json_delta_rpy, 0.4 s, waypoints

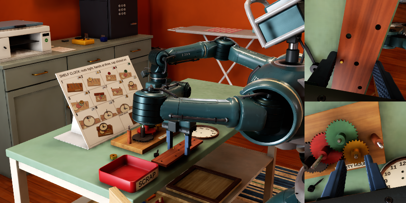R 510 -55 105, 0 0 -100, -15 -99 0, 31. L 359 92 33, 0 0 -100, -99 15 0, 59. Base. Camera -147 1251 604, 44 -84 -30, -89 -46 0

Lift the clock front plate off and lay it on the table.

{"right": {"position": {"x": 0.3, "y": 0.2, "z": -2.3}}, "left": {"position": {"x": 0.2, "y": 0.1, "z": -0.1}, "grip": 0.45}, "base": {"forward": -0.2, "left": -0.1, "turn_left": 0.0}}
